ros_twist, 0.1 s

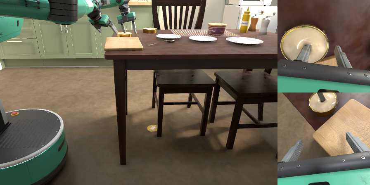R 574 244 812, 38 60 -71, 84 -54 -1, 110. L 708 364 780, 23 -5 -97, 94 -24 24, 58. Camera 712 -1059 1021, 3 90 -43, 100 -4 0

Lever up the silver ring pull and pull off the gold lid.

right_twist: {linear: {x: 0.000, y: 0.000, z: 0.000}, angular: {x: 0.00, y: 0.00, z: 0.00}}
right_gripper: {position: 0.110}
left_twist: {linear: {x: 0.001, y: -0.002, z: 0.008}, angular: {x: 0.00, y: 0.00, z: 0.00}}
left_gripper: {position: 0.058}
